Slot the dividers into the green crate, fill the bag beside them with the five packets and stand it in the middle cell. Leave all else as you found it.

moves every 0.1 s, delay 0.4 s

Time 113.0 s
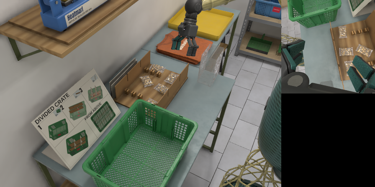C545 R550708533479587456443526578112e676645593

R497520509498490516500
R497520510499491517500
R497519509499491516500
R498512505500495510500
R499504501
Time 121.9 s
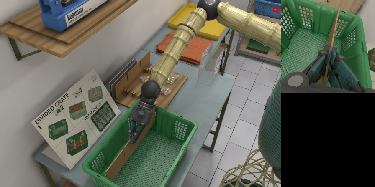C545 R486745425464571439414500551003e576651542

R500519500e496510496
R500510500e498505498
R501503500e498499497
Re498499497
hold
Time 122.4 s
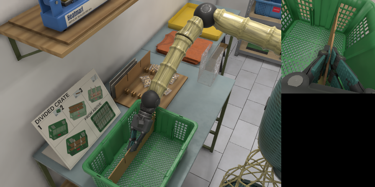C545 R486761425464571439414500552003e573660540

R500503500500500499522
hold
hold
hold
R500497500
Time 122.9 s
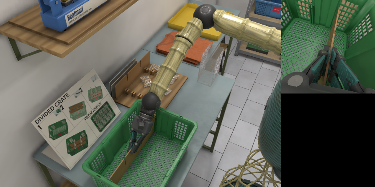C545 R486761425463570439414500552003e573660540

R500487501
R500474500e505481504
R500459499e506473503
R501450501
R502452512501500500500
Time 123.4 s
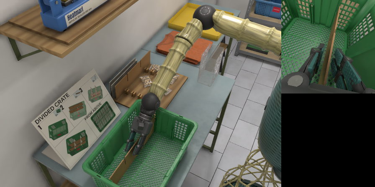C545 R486762425464571439414500552028e573660540

R503460524501500499500
R503472537502500498500
R504480546503499498500
R505485550503499498500
R505487551503500498500e528499527
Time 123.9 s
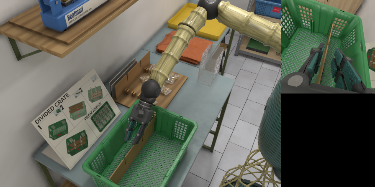C545 R487739428463571440415500552028e581646546

R504490544503500498500e523498521
R503493534503500498500
R502497529502500498500
R502496530502500498500
R503495539503500498500
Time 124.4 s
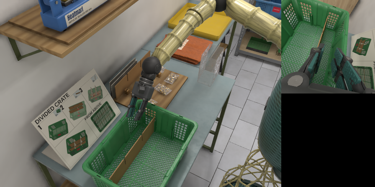C545 R489729451466575443414500552028e593647560

R504494548503500498500
R505496553503500498500
R505498553504500498500
R504498553504500498500
R504498554504500498500
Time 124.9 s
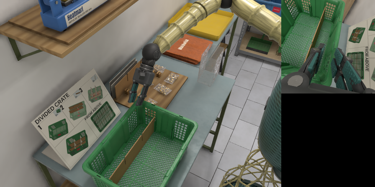C545 R490726470468579447414500552028e603647568

R505500554504500497500
R505500555504501497503e518497509
R504500555504500498500
R504499555504500498500
R505500555504500497500
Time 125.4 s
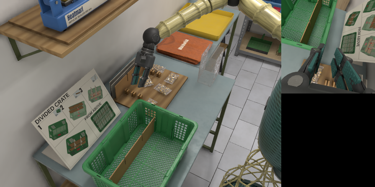C545 R493724499471583452414500552028e616649577

R505500555504500498500
R504501554504501498500
R505500555504501498500
R505499554504500497500
R505500555504500497503
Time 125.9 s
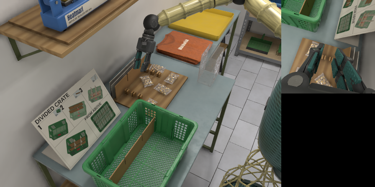C545 R496724533475587458415500552031e626650583

R504500555504500498503
R504500555505500498500
R504500554505500498500
R504500552504501498500
R504500544504501498500
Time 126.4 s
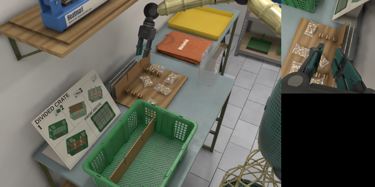C545 R499724560478590463415501552033e630652584

R503500532503500498500
R501500516502500499500
hold
R499499499
hold
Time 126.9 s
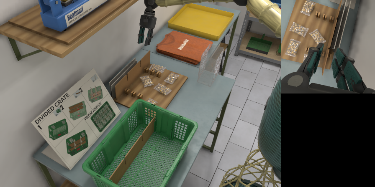C545 R501724589481593469415500553034e629653584

hold
hold
R499511498500500500497
R498524496500499500495
R496537495
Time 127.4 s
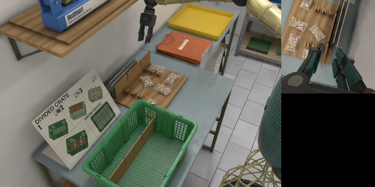C545 R502724593482594471415500553034e628653584

R495542494
R496541494
R497534496
R499527498
R500523498
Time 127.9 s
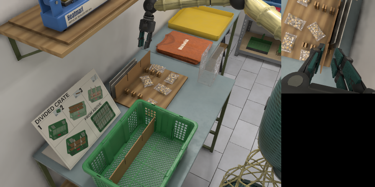C545 R500739592483594470414500552029e625660583

R500521499
R500520500
R500512500
R500503499500499500500
hold
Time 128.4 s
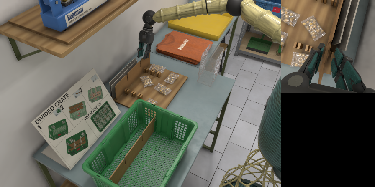C545 R500753591482594470414500552029e623667583

hold
R500499499501500500471
hold
hold
hold
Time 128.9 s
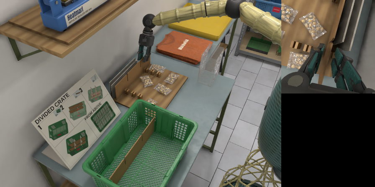C545 R500757591483594470414500551029e622670582

hold
hold
hold
hold
R500484500
R500467500
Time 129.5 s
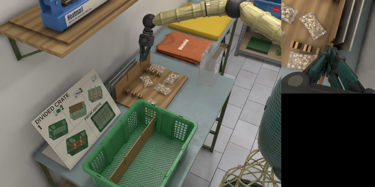C545 R500757591483594471414500551003e622669583

R500455499
R501454498
R500452496
R501453492e506474500
R503458482e508473500
R505465471e510478501
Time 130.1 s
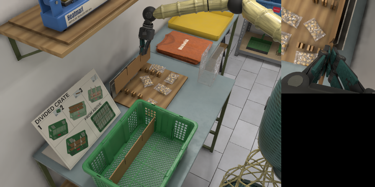C545 R500740590482594471414499551003e625661583

R506473460
R507479455499500500500
R507486460
R505491468
R504493471
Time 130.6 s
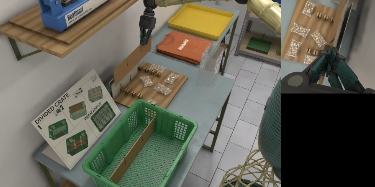C545 R502720578482594472414499551003e630648584

R504493472
R505493472
R505493472
R504494472
R504495470
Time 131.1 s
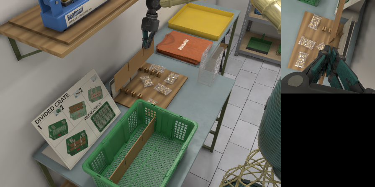C545 R505714560482594471414500551003e634643584

R506494463
R507493454
R508493449
R508494447
R508495447
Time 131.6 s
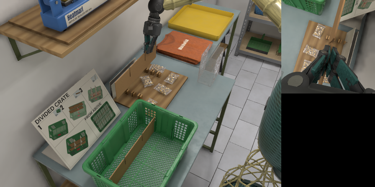C545 R507711544482594471414500552003e634639583

R509495447
R509496446
R509495446
R509495445
R509496446
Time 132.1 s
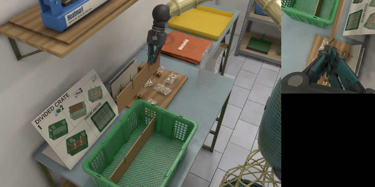C545 R512708515482594471414500551003e630632579

R508496447
R508497448
R508498451
R508499455
R507501462
